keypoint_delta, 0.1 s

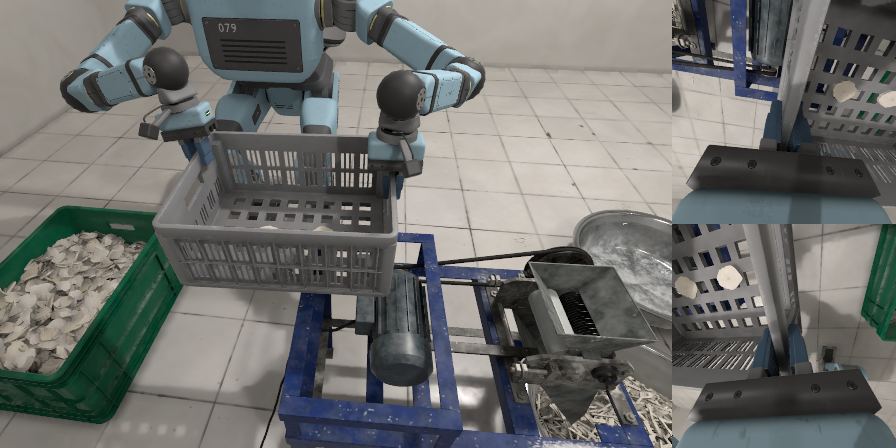R -282 418 651, 17 97 -18, -98 18 6, 15. L 101 425 551, -1 99 -12, -100 0 8, 10. Camera 1195, -1 68 73, 100 1 0

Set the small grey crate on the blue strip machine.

R540506474495499500525495498 L544506475508499496488500497
